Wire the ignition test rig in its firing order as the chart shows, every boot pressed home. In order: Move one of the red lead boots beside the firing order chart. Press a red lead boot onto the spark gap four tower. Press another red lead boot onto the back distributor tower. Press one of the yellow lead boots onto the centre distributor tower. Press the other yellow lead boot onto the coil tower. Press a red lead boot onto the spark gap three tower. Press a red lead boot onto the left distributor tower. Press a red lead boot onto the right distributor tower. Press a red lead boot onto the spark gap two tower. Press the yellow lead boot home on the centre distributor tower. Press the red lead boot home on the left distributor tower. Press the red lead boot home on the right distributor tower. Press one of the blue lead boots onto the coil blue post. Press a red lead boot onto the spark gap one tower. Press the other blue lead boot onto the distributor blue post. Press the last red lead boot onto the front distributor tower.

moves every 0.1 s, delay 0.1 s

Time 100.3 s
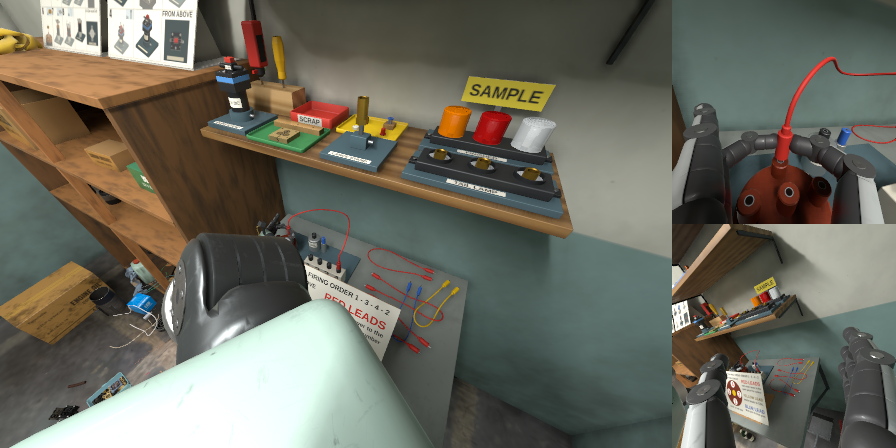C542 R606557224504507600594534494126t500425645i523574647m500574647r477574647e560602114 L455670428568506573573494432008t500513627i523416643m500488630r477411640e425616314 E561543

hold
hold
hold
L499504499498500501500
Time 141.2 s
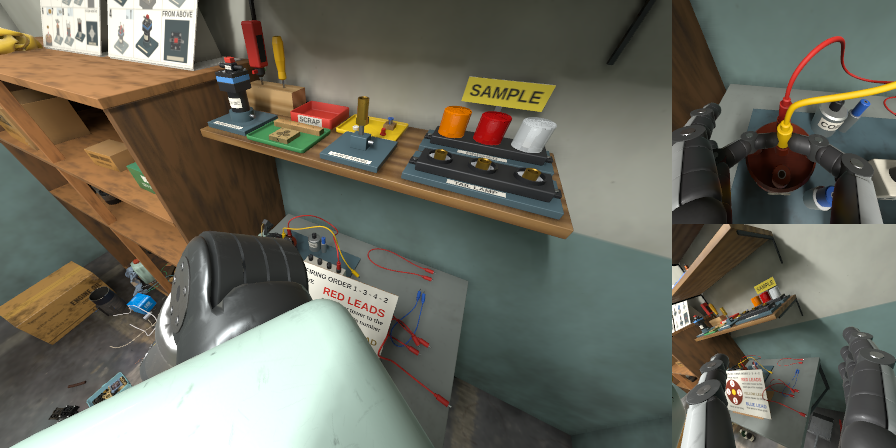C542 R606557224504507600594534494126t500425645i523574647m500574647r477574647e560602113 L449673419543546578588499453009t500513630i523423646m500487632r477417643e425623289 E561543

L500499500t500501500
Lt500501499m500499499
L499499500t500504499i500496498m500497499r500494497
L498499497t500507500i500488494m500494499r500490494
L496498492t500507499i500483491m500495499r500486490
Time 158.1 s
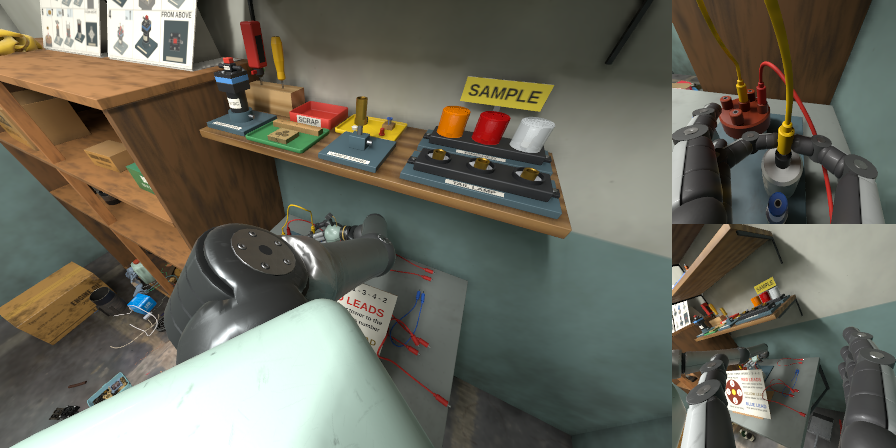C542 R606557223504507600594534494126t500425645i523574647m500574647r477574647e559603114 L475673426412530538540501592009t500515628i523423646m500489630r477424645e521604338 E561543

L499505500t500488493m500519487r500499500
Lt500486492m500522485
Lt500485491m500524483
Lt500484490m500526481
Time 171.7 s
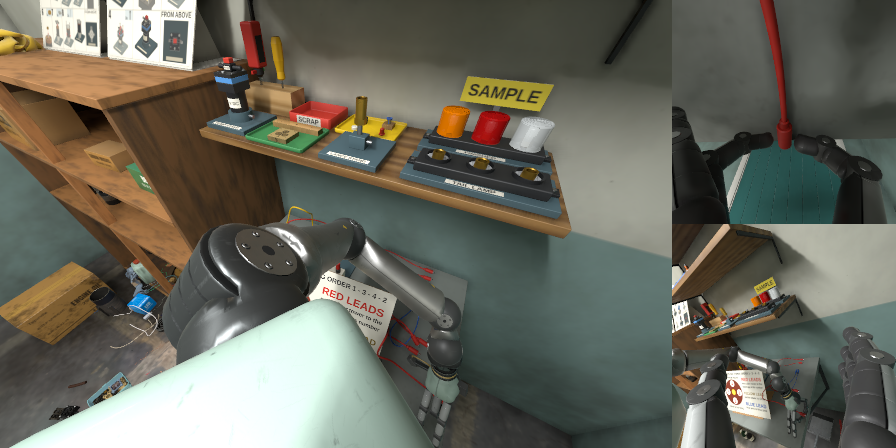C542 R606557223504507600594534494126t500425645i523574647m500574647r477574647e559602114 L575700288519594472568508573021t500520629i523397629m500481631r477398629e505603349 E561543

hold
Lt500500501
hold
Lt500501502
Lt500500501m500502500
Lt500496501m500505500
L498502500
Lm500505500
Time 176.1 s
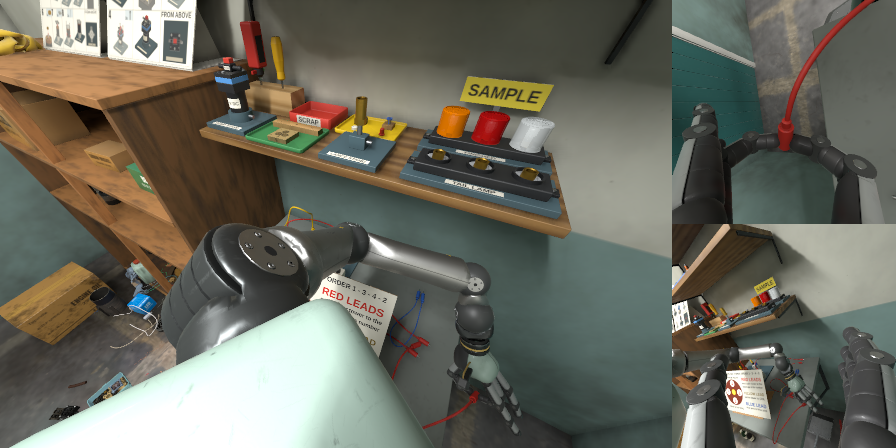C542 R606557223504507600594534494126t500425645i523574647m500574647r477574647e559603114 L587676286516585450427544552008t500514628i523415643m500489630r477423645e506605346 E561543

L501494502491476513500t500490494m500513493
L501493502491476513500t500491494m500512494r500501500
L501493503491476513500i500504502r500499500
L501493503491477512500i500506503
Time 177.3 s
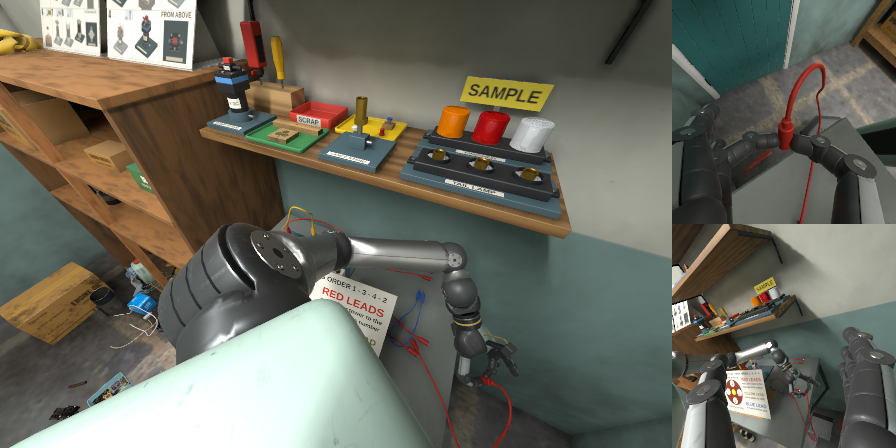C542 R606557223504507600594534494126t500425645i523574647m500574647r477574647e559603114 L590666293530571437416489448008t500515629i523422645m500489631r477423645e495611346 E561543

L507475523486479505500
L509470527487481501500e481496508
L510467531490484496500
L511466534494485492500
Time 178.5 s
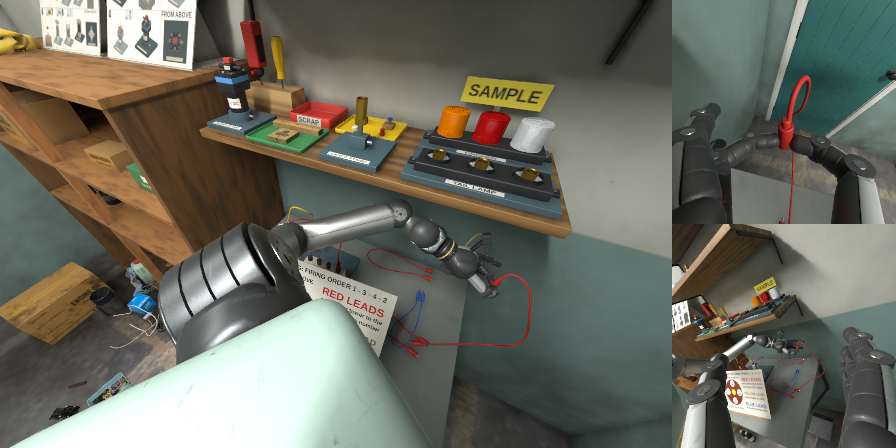C542 R606557223504507600594534494126t500425645i523574647m500574647r477574647e559602113 L602630341584543466474478406008t500515629i523422645m500489631r477423645e467608351 E561543

L487484546493483496500t500491494m500512494
L481487544493486496500t500490493m500513493
L476489542493489496500t500491494m500512494
L469491539494492496500
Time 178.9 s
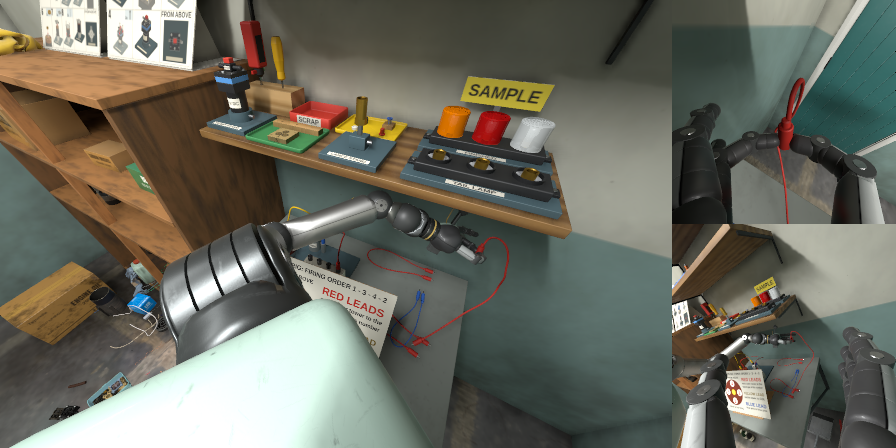C542 R606557223504507600594534494126t500425645i523574647m500574647r477574647e559602113 L596623361592536482494469405008t500515628i523422645m500489631r477423645e457606349 E561543

L466493534496494496500e471490498
L477496520498496498500
L492498506t500489493m500515492
Lt500490493i500501500m500514493
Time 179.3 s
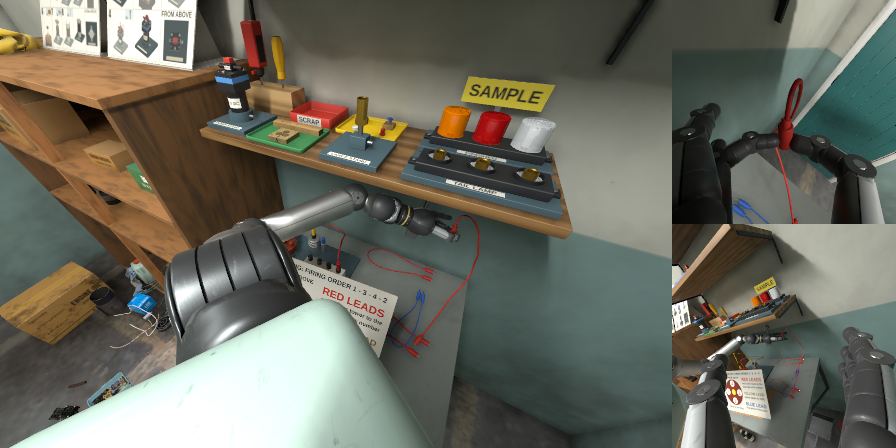C542 R606557223504507600594534494126t500425645i523574647m500574647r477574647e560602113 L585621373594531488500464407008t500515629i523422645m500489631r477423645e450603349 E561543

Lt500491494m500512494
hold
Li500499500
L498499498
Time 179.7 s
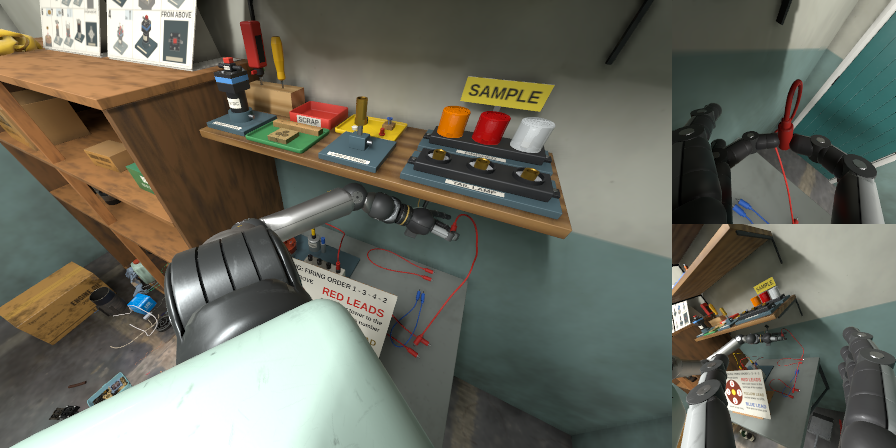C542 R606557223504507600594534494126t500425645i523574647m500574647r477574647e559602113 L585621373594532488500464407008t500515629i523424645m500489631r477423645e449604349 E561543

hold
hold
hold
hold
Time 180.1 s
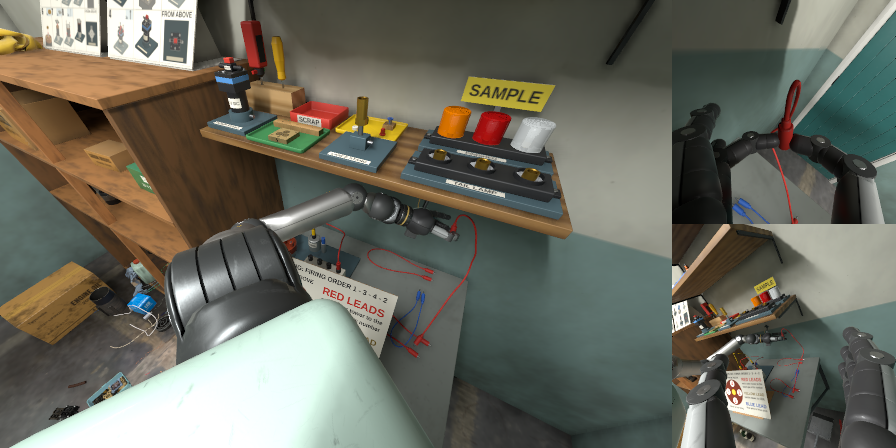C542 R606557223504507600594534494126t500425645i523574647m500574647r477574647e559602113 L585621372594532488500464407008t500515629i523422645m500489631r477423645e449604349 E561543

hold
hold
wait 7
L479497511499499498500
L460495523498497496500
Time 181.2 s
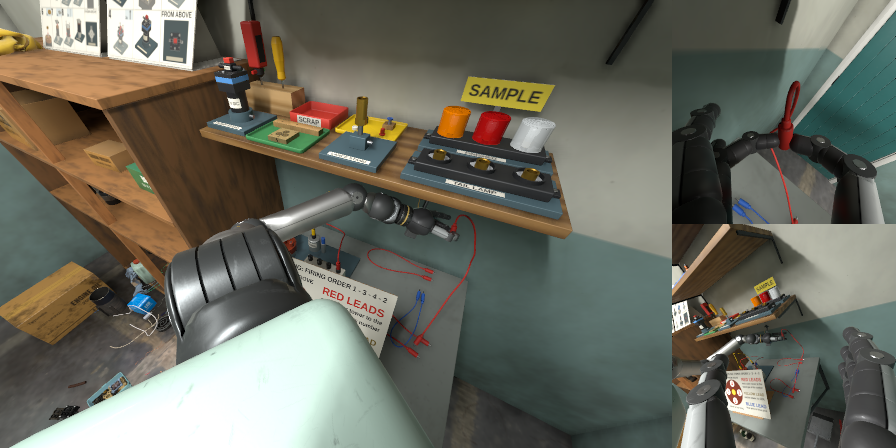C542 R606557223504507600594534494126t500425645i523574647m500574647r477574647e559602113 L585621373594531488500464407008t500515629i523422645m500489631r477423645e446603348 E561543

L451494527498497496500
L450494525498497496500t500489493m500514493
L451495524498497496500t500488491m500517490
L453497523499497497500t500486490m500520488
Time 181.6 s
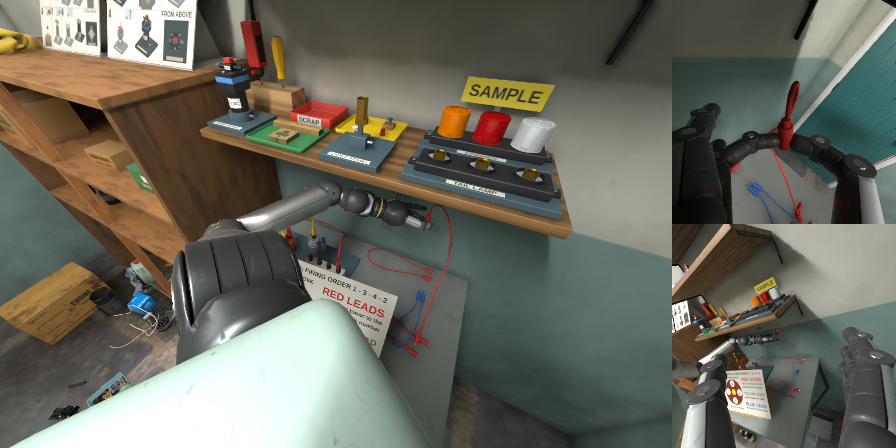C542 R606557223504507600594534494126t500425645i523574647m500574647r477574647e560602113 L564619384596526491502461408008t500514628i523422645m500489631r477423645e433600342 E561543

L454499522500497498500t500485489m500522486
L452500522501497498500t500483488m500524484
L451500522501498497500t500483487m500525483
L451500521501499497500e483489492
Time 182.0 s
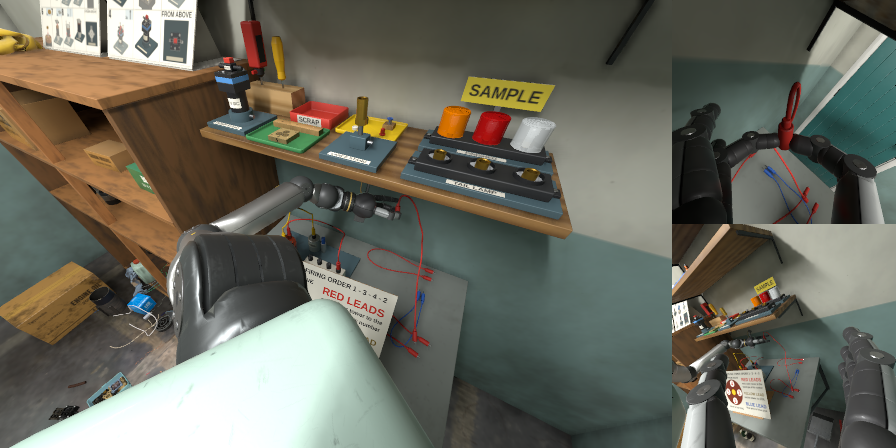C542 R606557223504507600594534494126t500425645i523574647m500574647r477574647e560602113 L544619394597523496505461408008t500514628i523422645m500489631r477423645e424598337 E561543

L450500520502499497500e483487494
L450498518502499497500
L450498514502500497500
L450499509503501497500
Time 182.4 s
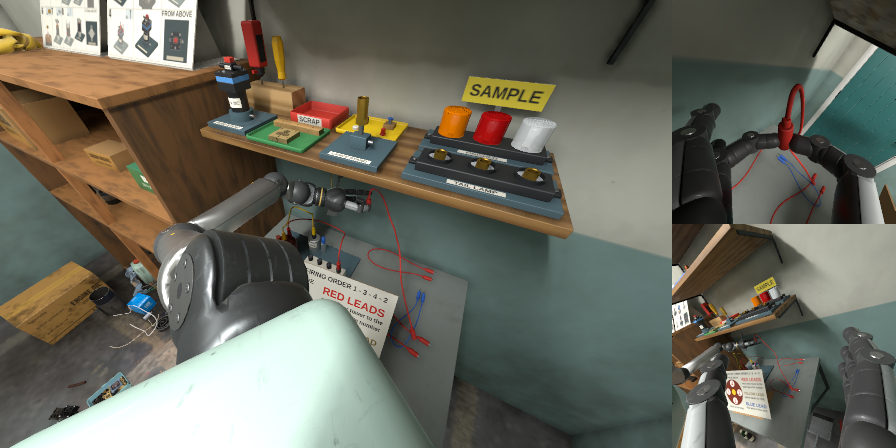C542 R606557224504507600594534494126t500425645i523574647m500574647r477574647e560602113 L523619403598518498505463407008t500514628i523422645m500489631r477423645e418592334 E561543

L452504501506502498500
L454511493508503501500
L460520485509505504500
L468529479511506505500e492494494
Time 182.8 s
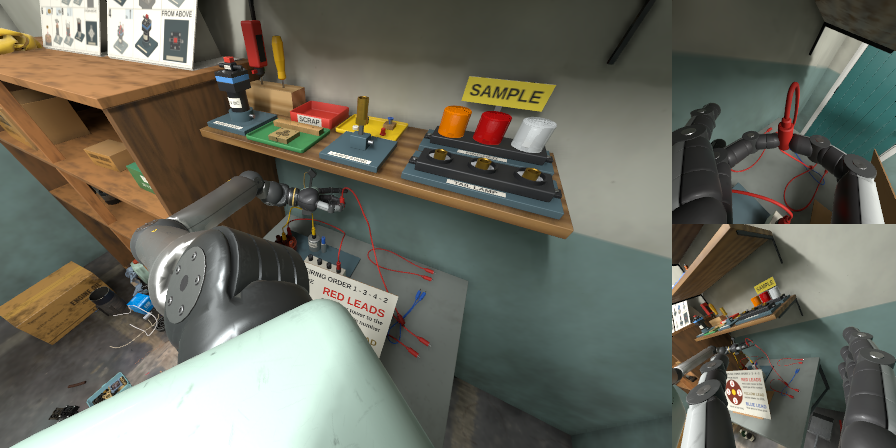C542 R606557224504507600594534494126t500425645i523574647m500574647r477574647e560602113 L503622403598518496502472404008t500514628i523422645m500489631r477423645e411586330 E561543

L478536476512507505500t500484488m500523485e497501495
L486539476512508505500t500487490i500501501m500519489r500501501e499501499
L493543478511509504500t500487491m500518490e504502505
L498544482510508502500t500487490i500501500m500519489e508504510
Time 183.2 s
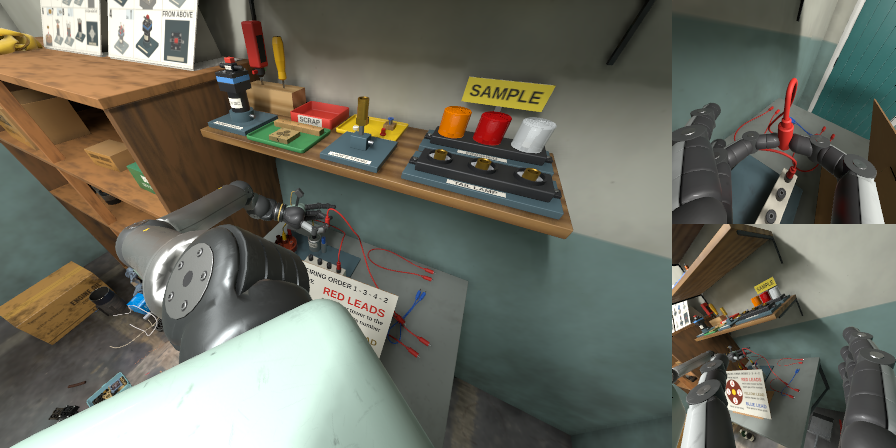C542 R606557224504507600594534494126t500425645i523574647m500574647r477574647e560602113 L494639393596527490493489401008t500514628i523422645m500489631r477423645e411587330 E561543

L502541487508507500500t500485489m500522487
L503538491507507500500t500484490m500526481r500499499
L503533494505506500500m500525482
L502528496504505501500t500487493i500501501m500521487r500501500
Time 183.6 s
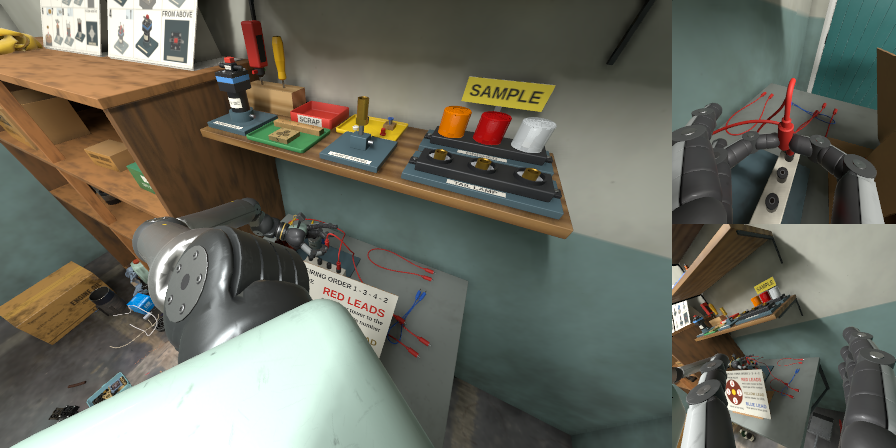C542 R606557224504507600594534494126t500425645i523574647m500574647r477574647e560602113 L495656388594528483482501402008t500514629i523424645m500489631r477423646e417589336 E561543

L502524498503504501500t500490495m500516491r500502501
L501520499502504501500t500491496m500514492r500501501
L500514499501503501500t500491495i500499500
L500508499501502501500i500499499r500499499
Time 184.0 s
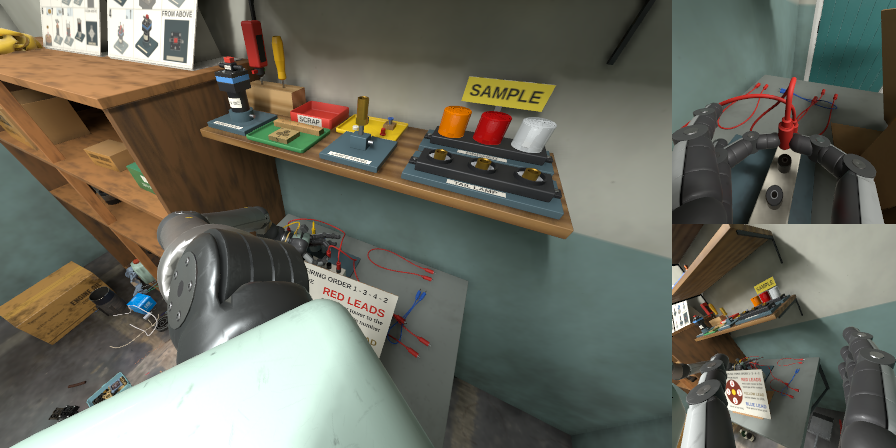C542 R606557224504507600594534494126t500425645i523574647m500574647r477574647e560602113 L496667387593530479476504403008t500514629i523424646m500489631r477424646e423590341 E561543

L500503499
L499500499500500501500
L499499498
hold
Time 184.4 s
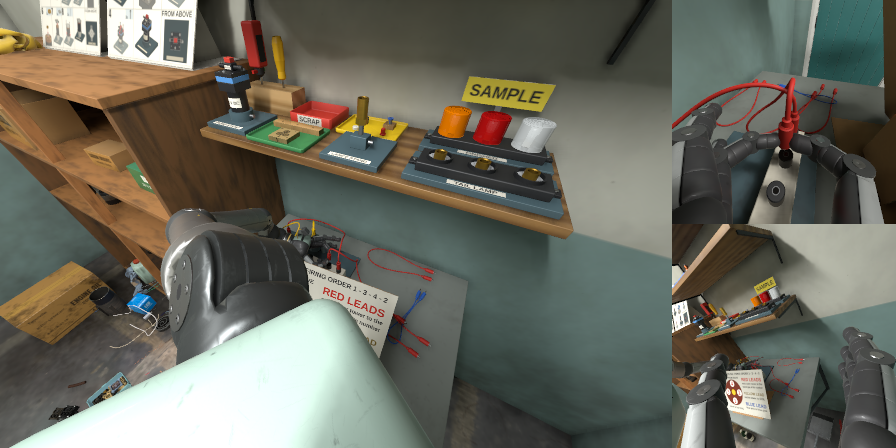C542 R606557224504507600594534494126t500425645i523574647m500574647r477574647e560602113 L496668387592531478475504403008t500514629i523423645m500489631r477423645e424590342 E561543

hold
L499505498499500498500
L499509498
L499507498499501498500
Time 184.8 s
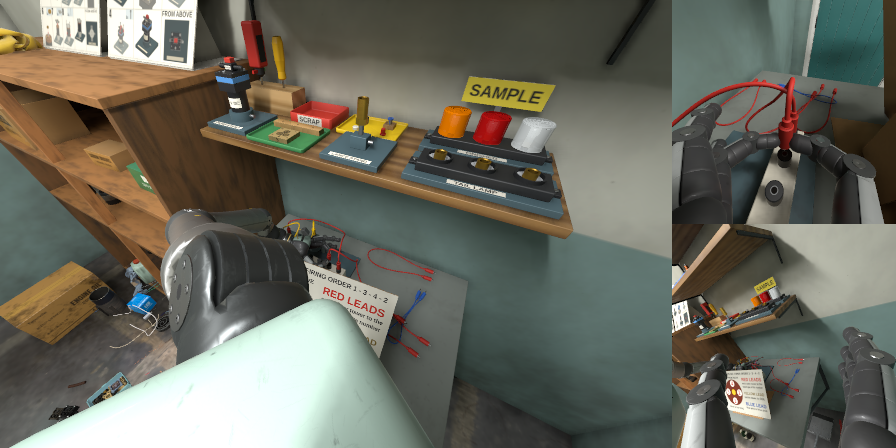C542 R606557224504507600594534494126t500425645i523574647m500574647r477574647e560602113 L496670387593530478476504403008t500515629i523423645m500489631r477423645e425591343 E561543

L500504499
L501503499500500500500
L501502498
L499502498t500490494i500499500m500516490r500499500
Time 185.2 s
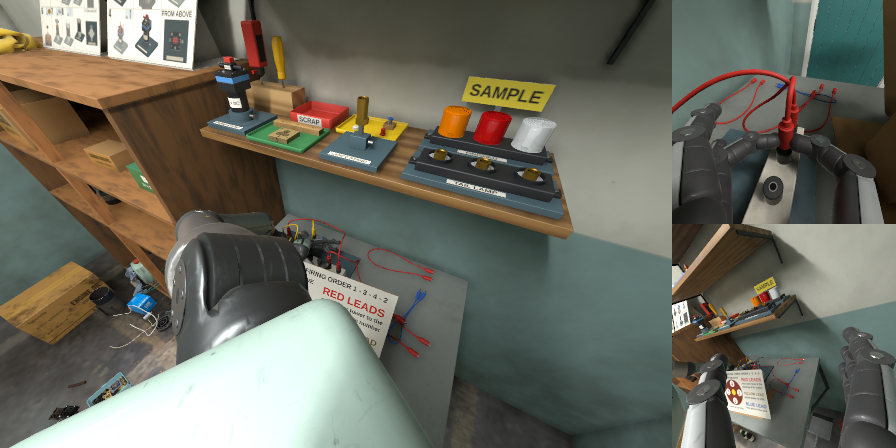C542 R606557224504507600594534494126t500425645i523574647m500574647r477574647e560602113 L496672387593529477475504403008t500514629i523423645m500489631r477423645e427592343 E561543

L499503499t500488493m500518488
L499504499t500487492m500521486
L499505499t500485491m500523484
Lt500484489m500525482
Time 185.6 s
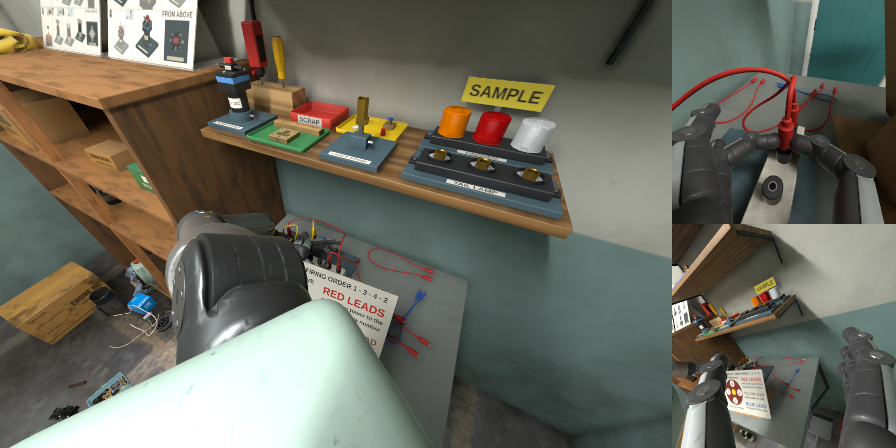C542 R606557224504507600594534494126t500425645i523574647m500574647r477574647e560602114 L496673387593528477475504403008t500514629i523422645m500489631r477422645e428593344 E561543

Lt500482488m500527480
hold
hold
L499504499499500501500
L499505499499500502500
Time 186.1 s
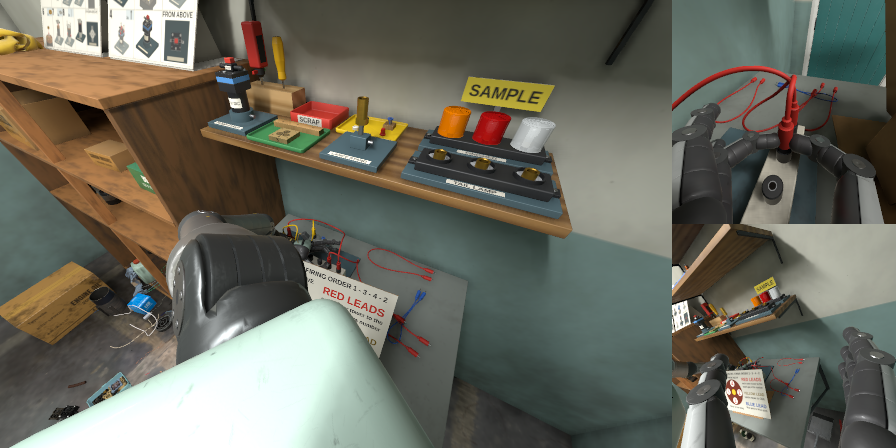C542 R606557224504507600594534494126t500425645i523574647m500574647r477574647e560602114 L496673387593529477475504403008t500514629i523422645m500489631r477422645e428593344 E561543

L499508499
L499510499499500501500
L498512499
L499512499
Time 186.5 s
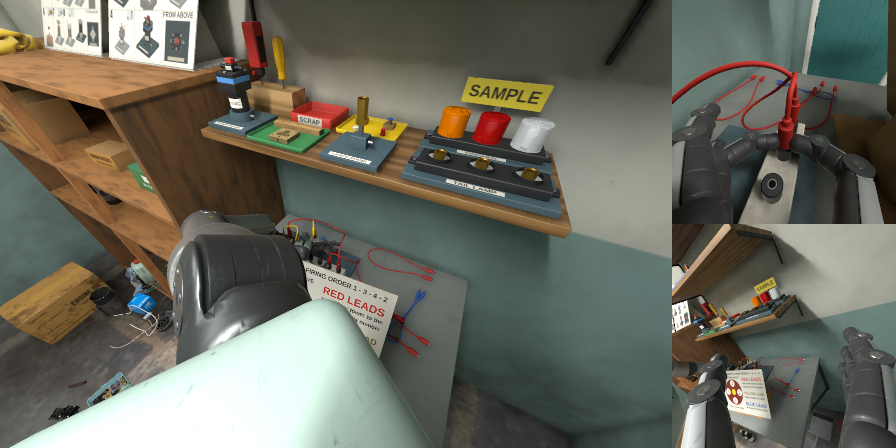C542 R606557224504507600594534494126t500425645i523574647m500574647r477574647e560602114 L496674388593529477475503403007t500514629i523422645m500489631r477422645e430594345 E561543

hold
hold
hold
L498506499
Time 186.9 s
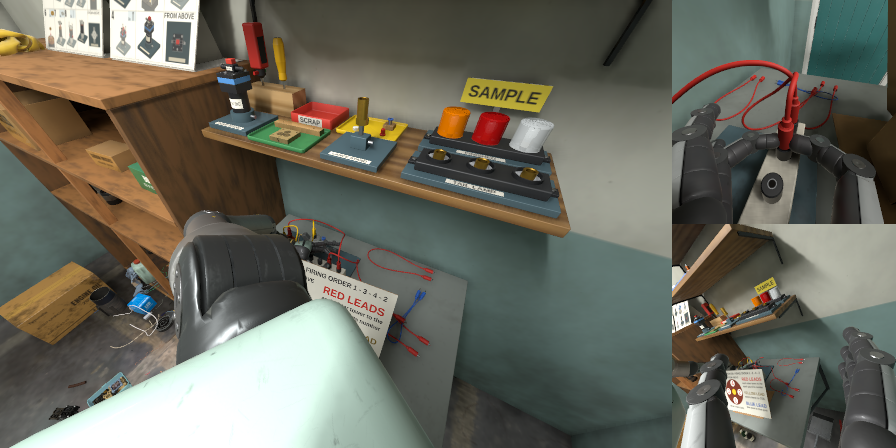C542 R606557224504507600594534494126t500425645i523574647m500574647r477574647e560602115 L496675388593529477475503403008t500514629i523422645m500489631r477422645e430594346 E561543

L498502499
L499501499
L499500499500500500500
hold
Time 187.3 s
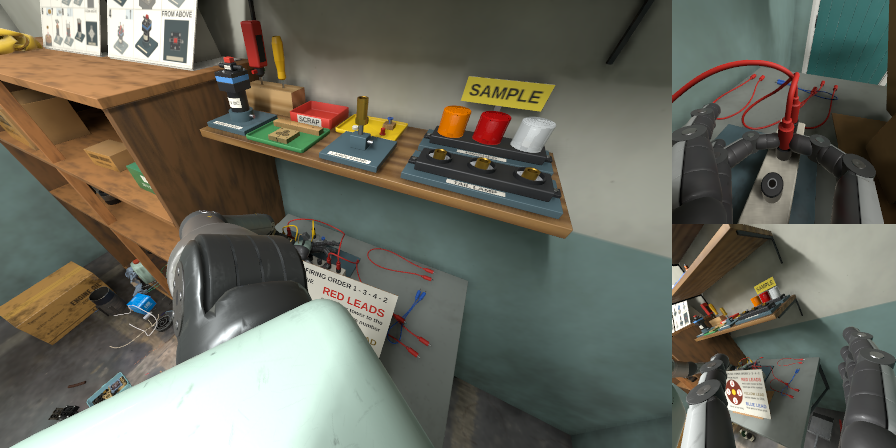C542 R606557224504507600594534494126t500425645i523574647m500574647r477574647e560602113 L496674387593530477476502403007t500514629i523422645m500489631r477422645e428593344 E561543

hold
hold
L499498499
L499497499
Lt500484489i500501500m500525481r500501500
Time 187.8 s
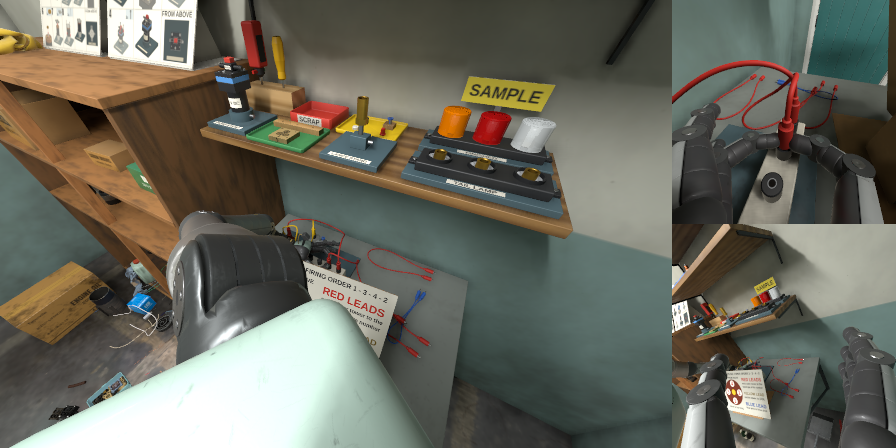C542 R606557224504507600594534494126t500425645i523574647m500574647r477574647e560602113 L496674387593530477476502403007t500514629i523422645m500489631r477422645e428593344 E561543

Lm500526481
Lt500483488m500527479
Li500499500
Lt500487491i500499500m500522485
Lt500495497i500501500m500508496
L499498499t500501500i500501500m500501500
Lm500499500
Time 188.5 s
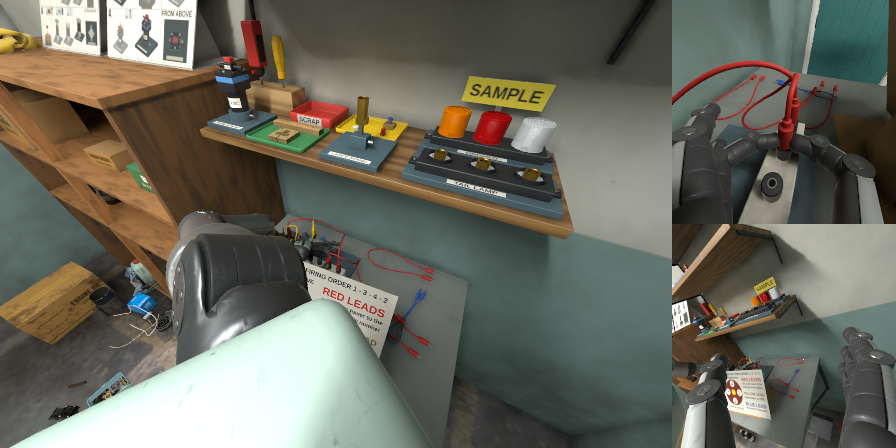C542 R606557224504507600594534494126t500425645i523574647m500574647r477574647e560602113 L496674387593530477476502403008t500515629i523423645m500489631r477423645e428593343 E561543

L500499498t500501500
Lm500499499
L499498499t500503499i500497499m500497499r500497499
L497496499t500506500i500490495m500494499r500490495
L494494500t500507499i500486493r500486493
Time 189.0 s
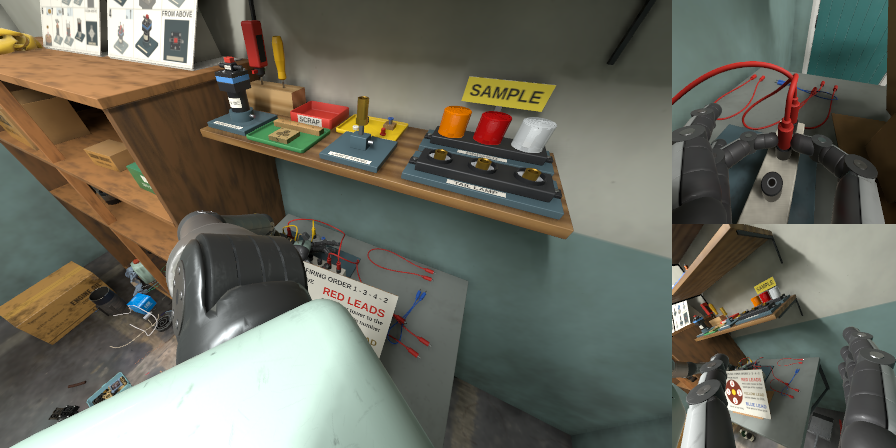C542 R606557224504507600594534494126t500425645i523574647m500574647r477574647e560602113 L496673387593530477476503403014t500517629i523422645m500485631r477422645e428593344 E561543

L488491501t500503500i500486492m500497500r500483490
L484485503501501499500t500500499i500487491r500485490
L485476503504503497500t500498500i500488491r500489492
L489468503507505495500i500491493r500492494
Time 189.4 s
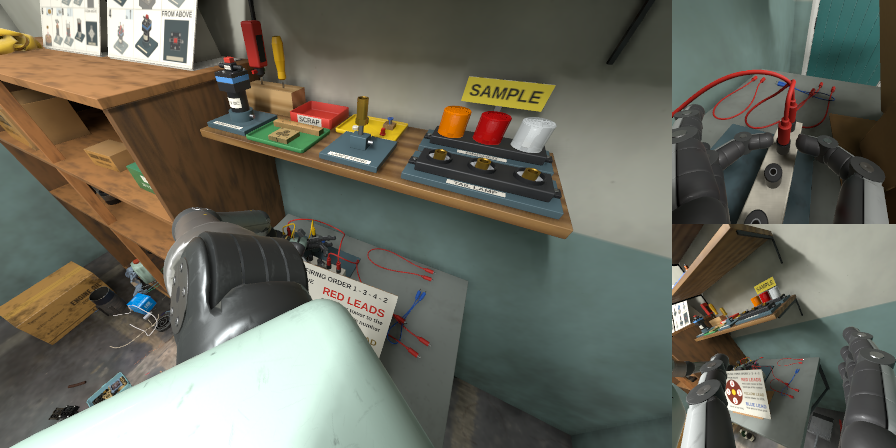C542 R606557224504507600594534494126t500425645i523574647m500574647r477574647e560602113 L491669388593529477475504403022t500521629i523406636m500481631r477404634e425588344 E561543

L496461501510508492500
L505455500512510490500i500497497
L516456498514511489500
L525458497516511489500
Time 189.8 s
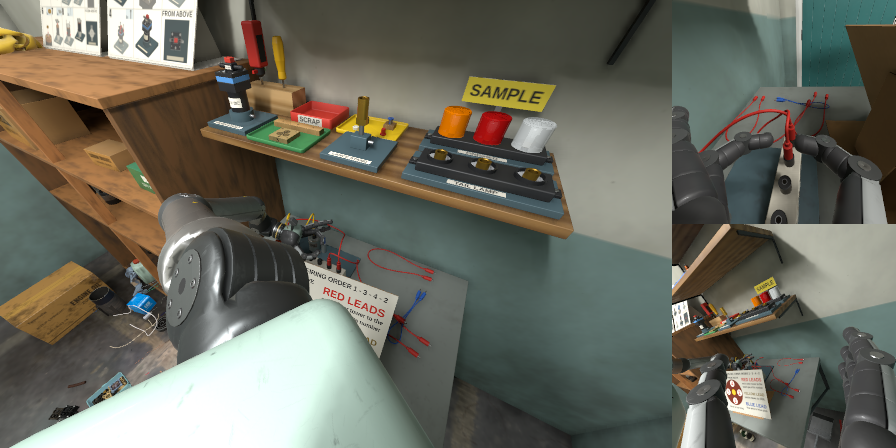C542 R606557224504507600594534494126t500425645i523574647m500574647r477574647e560602113 L491651389593523470465523409021t500520629i523399630m500481631r477397629e422579346 E561543

L532464495518510489500i500499500
L537469493519509489500
L540475490521509490500
L542480488522509491500e501496502
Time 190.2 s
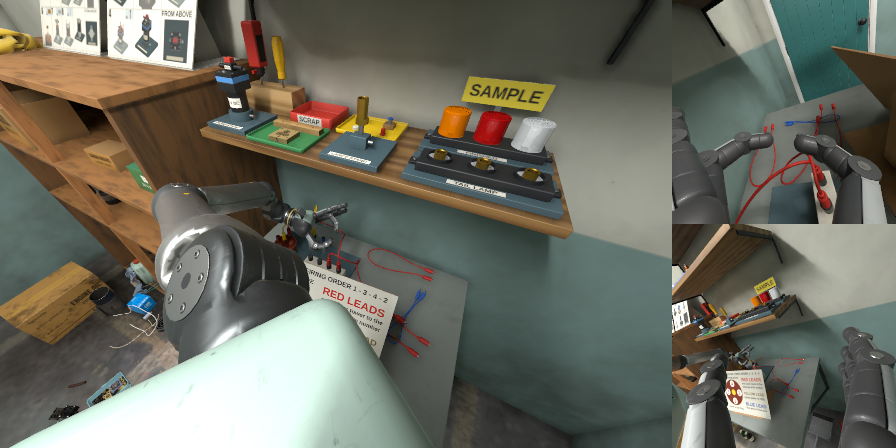C542 R606557224504507600594534494126t500425645i523574647m500574647r477574647e560602113 L505637387591518462459552425021t500520629i523397629m500481631r477398629e421577346 E561543

L541487487523508492500
L539493485523507492500
L536500484524507492500
L534505483524507493500
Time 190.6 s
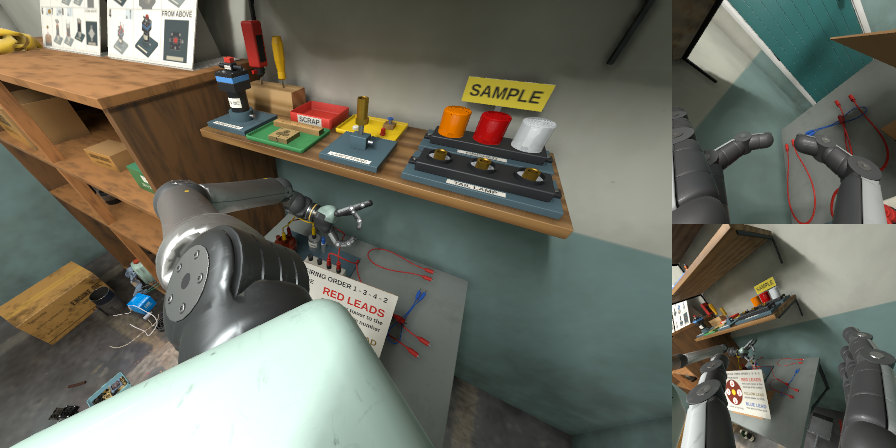C542 R606557224504507600594534494126t500425645i523574647m500574647r477574647e560602113 L523632381588521458459579454021t500520629i523398629m500481631r477398629e423576348 E561543

L531511483524507494500
L528515482525508494500
L524518482526509494500
L521520482525509494500
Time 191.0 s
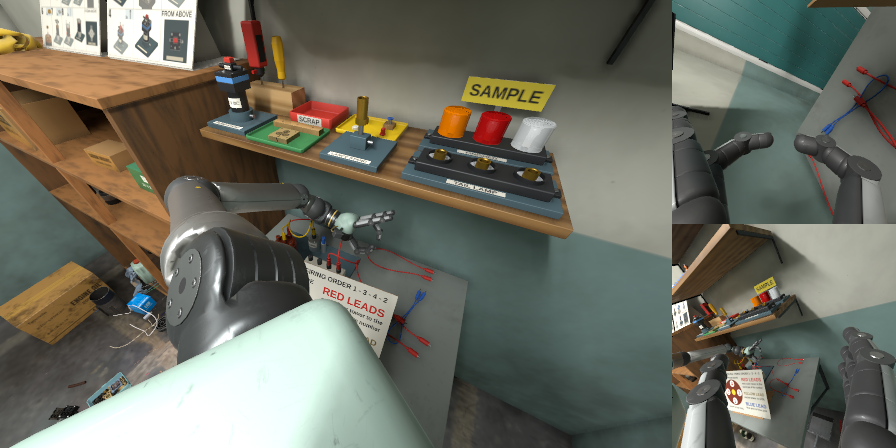C542 R606557223504507600594534494126t500425645i523574647m500574647r477574647e560602113 L536638374585528456464593491021t500520629i523398629m500481631r477398629e428574353 E561543

L518521483524509495500
L516521483524509496500
L513521483524510496500
L511521484523510497500
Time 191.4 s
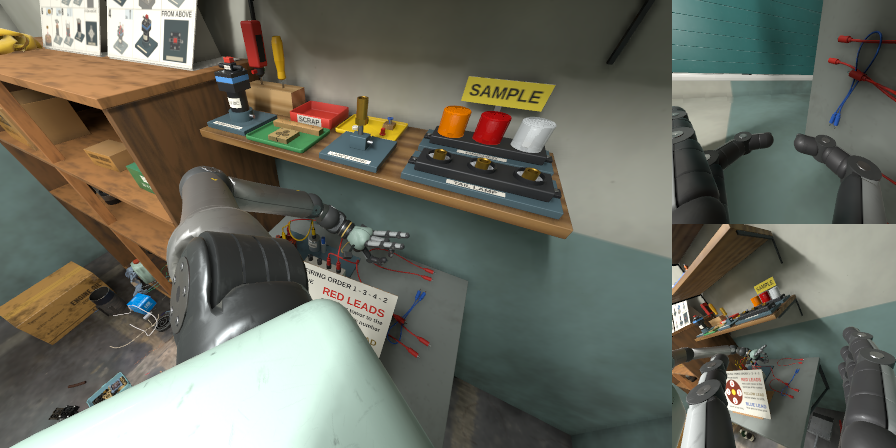C542 R606557223504507600594534494126t500425645i523574647m500574647r477574647e560602113 L544648366581538456473592529021t500520629i523398629m500481631r477398629e434573357 E561543

L509521485523512497500
L508521485522513498500
L508521486522515498500
L507521486521516499500
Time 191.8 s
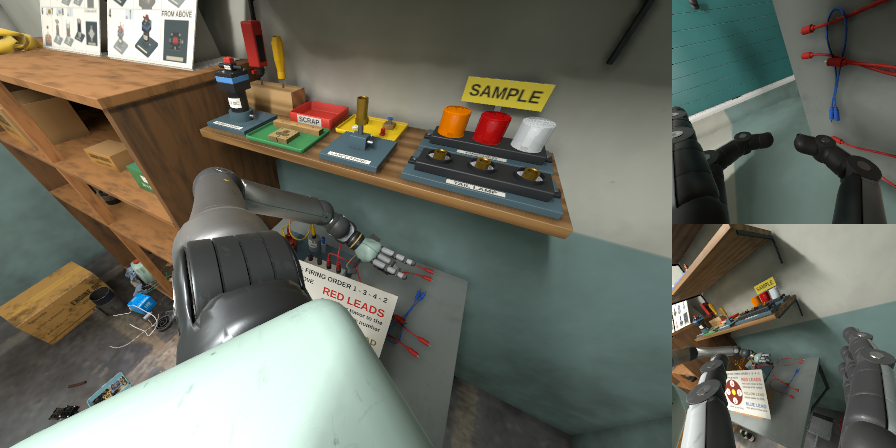C542 R606557223504507600594534494126t500425645i523574647m500574647r477574647e560602113 L548658360575549456485577562021t500520629i523398629m500481631r477398629e439577358 E561543

L507520487521516500500
L506519487520517500500
L505519488519518500500
L505519488519517501500
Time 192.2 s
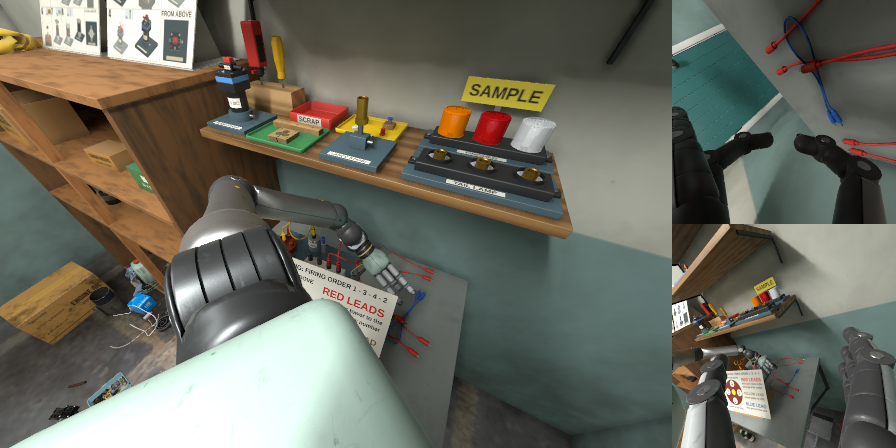C542 R606557223504507600594534494126t500425645i523574647m500574647r477574647e560602113 L551667355565562456505555584021t500520629i523398629m500481631r477398629e445583359 E561543

L505519489519518501500
L504519489518519501500
L504521489518519502500
L504522489519519503500
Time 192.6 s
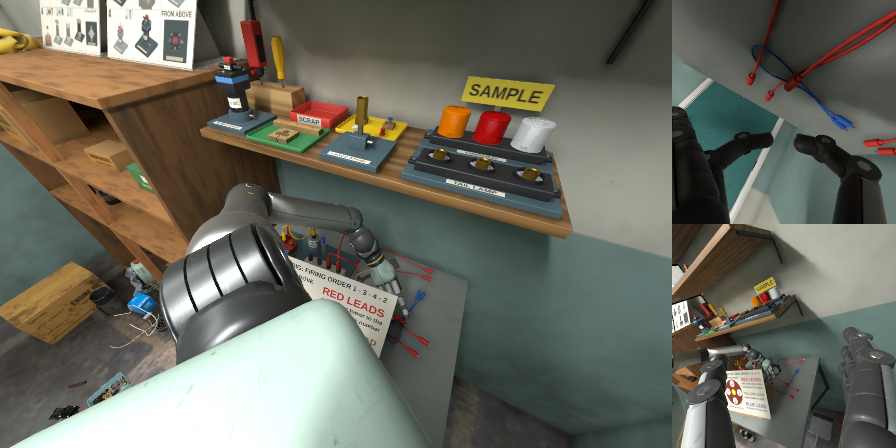C542 R606557223504507600594534494126t500425645i523574647m500574647r477574647e560602113 L553676351552575459529530591021t500520629i523398629m500481631r477398629e453588360 E561543

L504523489519520503500
L504523489517519503500
L503522490515518503500
L502518491513515503500
